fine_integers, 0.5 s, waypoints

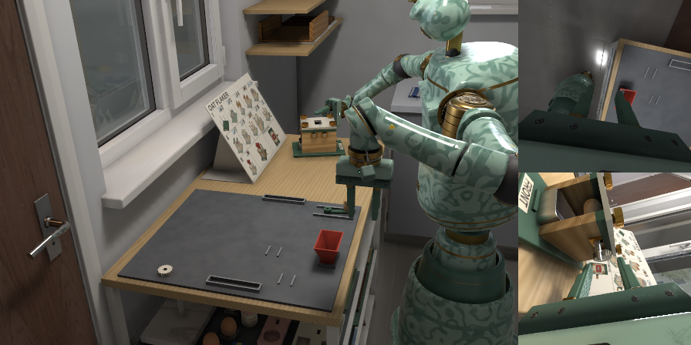R 493 -459 89, 58 81 -1, 0 2 100, 45. L 322 458 209, -1 0 -100, 99 -17 -1, 38. Base. Camera 339 1448 772, 18 -89 -43, -98 -18 -5
49324,-45869,8869,5914,18813,18514,4482,32175,45823,20857,-23946,-20205,93,3838,0,0,0

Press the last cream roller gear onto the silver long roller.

56996,-45973,10659,5362,21696,12671,4782,32176,45859,20845,-24114,-20055,165,3838,-2,4,7
